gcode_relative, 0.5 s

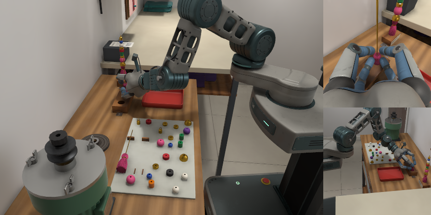R 629 -244 70, 48 -76 -44, -76 -12 -63, 25, tips 0 -21 158, 21 0 158, 0 23 158, -23 0 158. Base. Camera 571 719 555, -8 -84 -53, -100 9 1

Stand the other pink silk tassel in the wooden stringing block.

G91 G1 X-8.5 Y14.3 Z7.8 A0.0 B0.0 C0.0 S29.1
M100 (middle) 0.0 -2.3 -0.5
M100 (ring) 1.5 0.0 -0.5
